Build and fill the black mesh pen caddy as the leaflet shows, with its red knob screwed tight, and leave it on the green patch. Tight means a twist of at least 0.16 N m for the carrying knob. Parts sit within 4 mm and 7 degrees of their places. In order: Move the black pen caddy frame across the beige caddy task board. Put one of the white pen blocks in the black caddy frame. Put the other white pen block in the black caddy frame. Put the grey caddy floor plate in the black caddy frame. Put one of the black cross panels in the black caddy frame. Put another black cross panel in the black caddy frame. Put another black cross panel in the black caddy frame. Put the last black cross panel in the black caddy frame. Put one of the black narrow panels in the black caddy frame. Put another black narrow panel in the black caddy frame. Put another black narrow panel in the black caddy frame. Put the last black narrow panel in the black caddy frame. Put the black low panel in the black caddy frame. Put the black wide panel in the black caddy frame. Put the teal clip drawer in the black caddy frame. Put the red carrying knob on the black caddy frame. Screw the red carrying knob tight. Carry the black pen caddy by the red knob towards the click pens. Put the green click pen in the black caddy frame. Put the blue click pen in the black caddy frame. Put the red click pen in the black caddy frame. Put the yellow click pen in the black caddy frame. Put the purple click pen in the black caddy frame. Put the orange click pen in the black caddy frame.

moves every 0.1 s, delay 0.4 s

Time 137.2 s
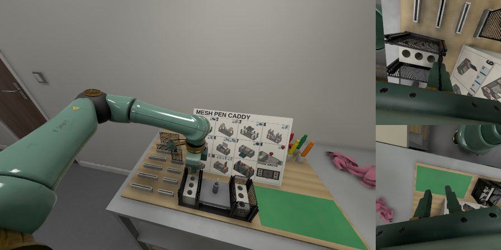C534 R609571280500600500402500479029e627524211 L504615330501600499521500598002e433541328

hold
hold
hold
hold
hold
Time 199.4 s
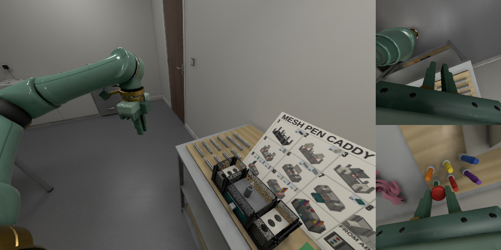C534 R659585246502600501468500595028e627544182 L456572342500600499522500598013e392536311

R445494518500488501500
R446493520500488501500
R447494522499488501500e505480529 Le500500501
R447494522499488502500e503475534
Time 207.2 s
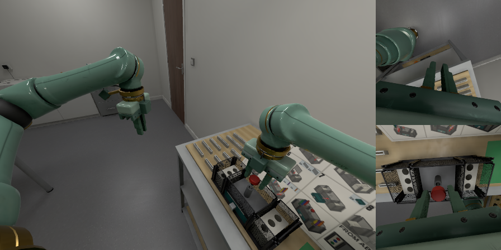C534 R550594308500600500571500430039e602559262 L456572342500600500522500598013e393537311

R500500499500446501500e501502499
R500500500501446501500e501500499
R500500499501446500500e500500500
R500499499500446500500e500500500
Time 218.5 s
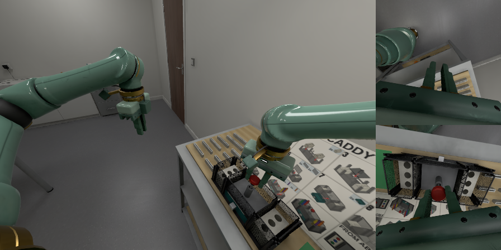C534 R550594308500600500430500571028e595511259 L456572342500600500522500598013e393537311

hold
hold
hold
R500498499499494500500
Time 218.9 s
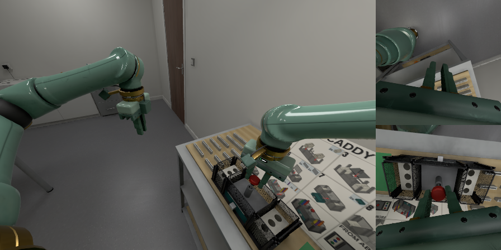C534 R550595308500600501431500573040e594511259 L456572342500600500522500598013e393537311

R500497499499485500500
R500498500500468501500
R499499500500453501500
R500500499500446501500
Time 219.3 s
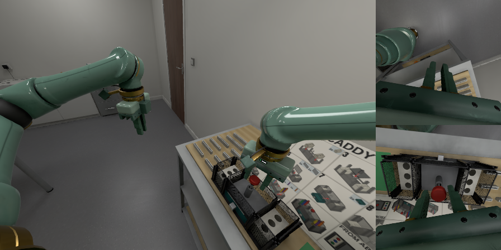C534 R550595308501600500431500573039e594511259 L456572341500600500522500598013e393536311

R500500499500445500500
R500500499500445500500
R499500500500445501500
R499500500500445501500
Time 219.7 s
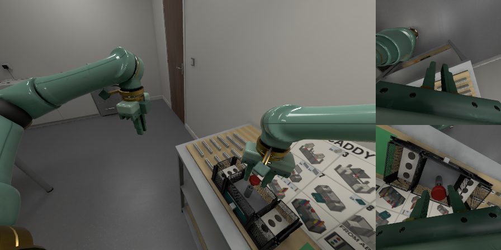C534 R550595308500600500404500528039e598518259 L456572341500600500522500598013e392537311

R500500500500445500500
R500500499500445500500
R500500499500445501500
R500500500500445501500
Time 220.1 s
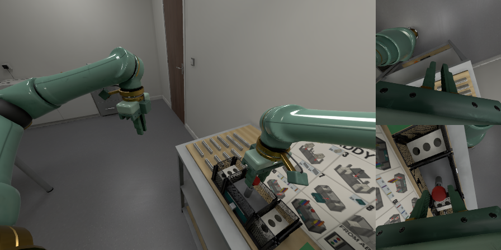C534 R550595308500600500409500459039e601525260 L456572341500600500522500598013e393537311

R500500500500445500500
R499500500500445500500
R499499499500445500500
R500499499500446501500
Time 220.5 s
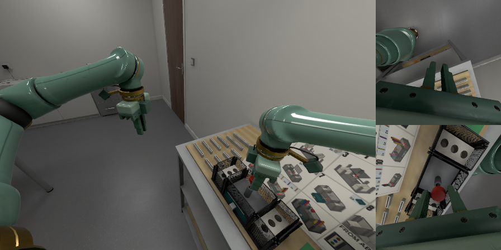C534 R550595308500600500466500406039e604533260 L456572341500600500522500598013e393537311

R500500499500445501500
R500500500500445500500
R499500500501445500500
R499500500500445501500
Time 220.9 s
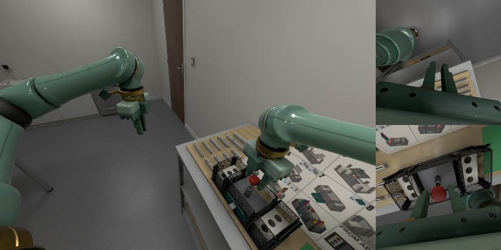C534 R550594308500600500553499415039e604543261 L456572341500600500522500598013e393537311

R500500499500445501500
R500500499500445501500e496522501
R500499499500445500500
R499500500500445500500
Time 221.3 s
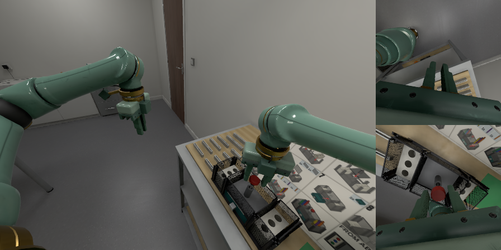C534 R550595308501600500595499470039e604549262 L456572341500600499522500598013e393537311

R499500500500449500500
R500500500500468500500
R500499500500488500500
hold
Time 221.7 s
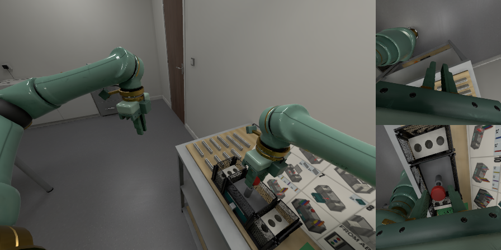C534 R550595308500600500588500548039e602557262 L456572341500600499522500598013e392536311

R500500499500500500461
hold
hold
hold
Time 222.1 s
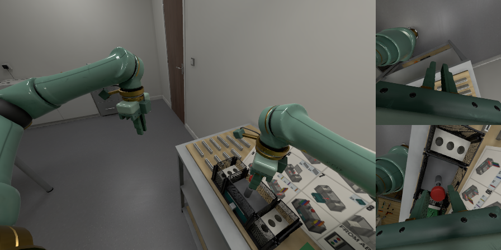C534 R550595308501600500555500584039e601561262 L456572341500600500522500598013e392536311

R501500500500502500500
R501501500500508500500
R501503499500518500500
R501503499500534500500
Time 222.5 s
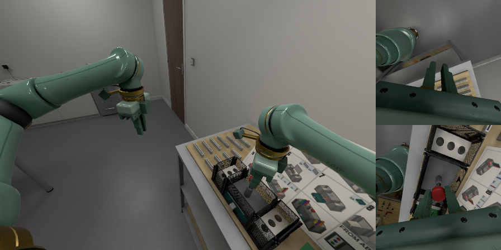C534 R550595308501600500555500584028e601562262 L456572341500600500522500598013e393536311

R501503499500547499500
R500503499500554499500
R500503499500555499500
R500504499500555499500
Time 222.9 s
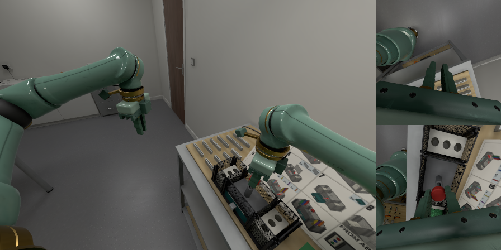C534 R550595308500600500569500572028e602561262 L456572342500600500522500598013e393537311

R500504499499556499500e502484499
R500504499499556499500e501485499
R500504499499555499500e501484499
R500504499499555499500e500482500
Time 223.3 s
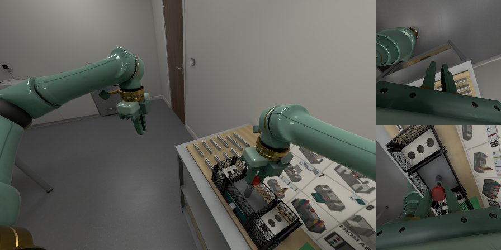C534 R550595308500600501600500495028e604550262 L456572342500600500522500598013e393537311

R500504499499556499500e499482500
R500504499499556499500
R500504499499556499500
R500504499499556499500
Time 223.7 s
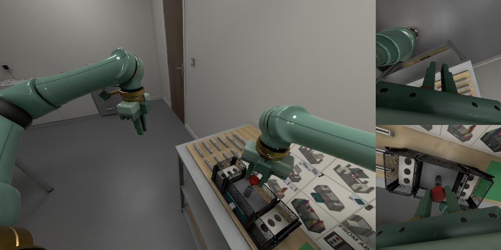C534 R550595308500600501573501432028e605546261 L456573342500600500522500598013e393537311

R500504499499556499500
R500504499499555499500
R500504500499555499500
R500504500499556499500
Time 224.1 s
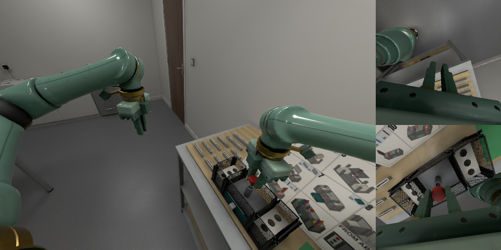C534 R550595308500600501491501400028e604535261 L456573342500600500522500598013e393537311

R500504500499556500500
R500504500499556500500
R501504500499556499500
R501504500499556499500
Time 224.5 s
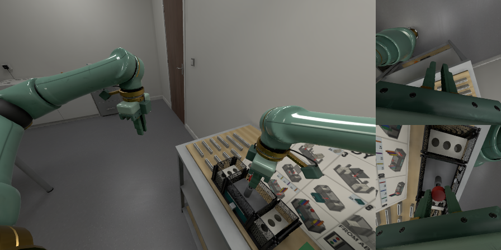C534 R550595308500600501429501429028e603529260 L456573342500600500522500598013e393537311

R501504500499555500500
R501504500500556499500
R502504500500552499500
R502504500500534499500
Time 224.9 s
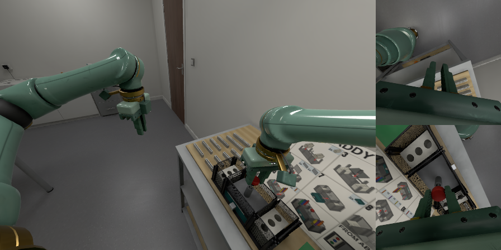C534 R550595308500600501400500502028e600521260 L456573342500600500522500598013e393537311

hold
hold
hold
R502503500499500499511
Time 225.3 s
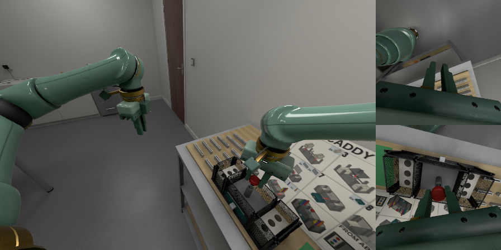C534 R550595308500600500428500569028e595513259 L456573342500600500522500598013e393537311

hold
hold
hold
R500499499501499500500
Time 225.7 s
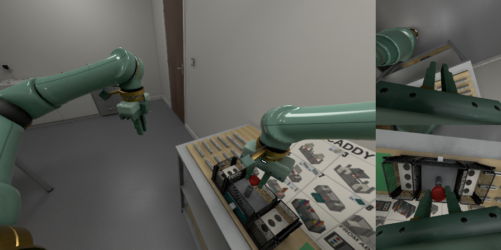C534 R550595308500600500431500573028e594512259 L456573342501600500522500598013e393537311

R500498499500494500500
R500498500500485500500
R499499500500469501500
R499499499500453501500
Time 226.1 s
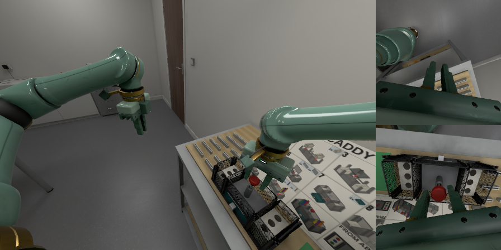C534 R550596308501600500431501573039e594512259 L456572342500600500522500598013e393537311

R500499499500446500500
R500500500500445500500
R500500500500445501500
R500500500499445501500
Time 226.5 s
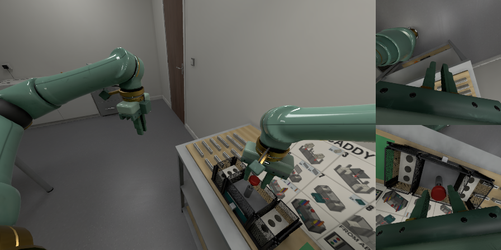C534 R550595308500600500412500547039e596514259 L456573342500600500522500598013e393537311

R500500499500445500500
R500500499500445500500
R499500499500445501500
R499500500500445501500
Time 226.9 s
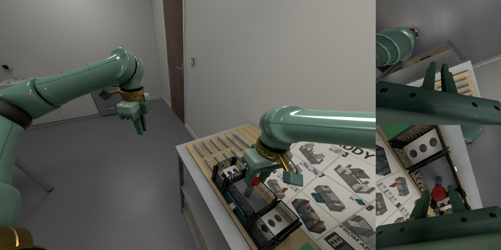C534 R550595308500600500405500469039e601523260 L456573342500600500522500598013e393537311

R500500500500445500500
R500500500500445500500
R500500499500445500500
R500500499500445501500
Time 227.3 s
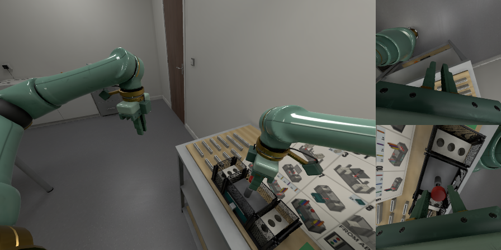C534 R550595308500600500457500410039e603532260 L456573342500600500522500598013e393537311

R500500500500445501500
R499500500500446501500
R499500500500446500500
R500500499501445500500
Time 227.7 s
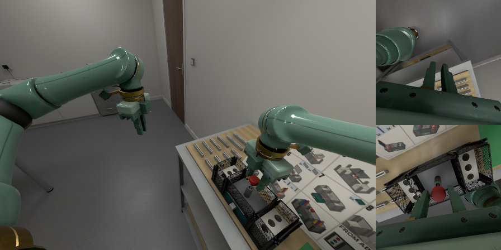C534 R550595308500600500545500410039e604542261 L456573342500600500522500598013e393537311

R500500499501445501500
R500499499500445501500
R499499500500445500500
R499500500500445500500
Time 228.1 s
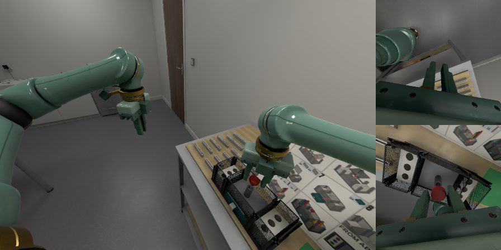C534 R550595308500600500595500469039e604549261 L456573342500600500522500598013e393537311

R500500500500445500500e495521501
R500500499500449501500
R500500499500467500500
hold
